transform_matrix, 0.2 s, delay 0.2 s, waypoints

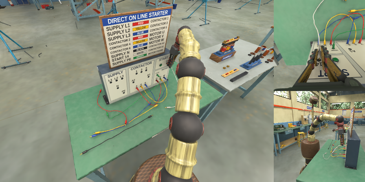R 691 -468 242, 17 2 -99, -7 100 1, 12. Base. Head -25 46. Camera 50 151 803, 62 -30 -72, -43 -90 0
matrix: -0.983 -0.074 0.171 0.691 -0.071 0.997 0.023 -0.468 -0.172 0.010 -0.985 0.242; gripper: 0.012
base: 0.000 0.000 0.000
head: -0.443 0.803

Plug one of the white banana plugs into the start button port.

matrix: -0.980 -0.080 0.184 0.694 -0.078 0.997 0.016 -0.471 -0.184 0.001 -0.983 0.245; gripper: 0.006
base: 0.000 0.000 -0.001
head: -0.436 0.812
